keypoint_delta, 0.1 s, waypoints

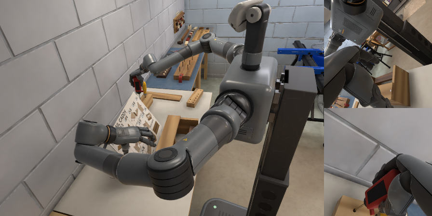R -228 671 1259, -10 99 2, -85 -10 51, 30, tips -7 21 119, 25 62 123, 6 73 125, -15 69 122. L -138 593 600, 18 93 33, -94 26 -23, 96, tips 16 10 123, 29 -103 124, 6 -103 125, -18 -103 121. Base. Camera 892, -5 57 82, 100 8 0

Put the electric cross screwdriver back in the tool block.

R500518499488499509514501494t521550481i498477489m500479492r501491498 L500500500505499501497501497t500500500i500500501m500500500r500500500 B500500500
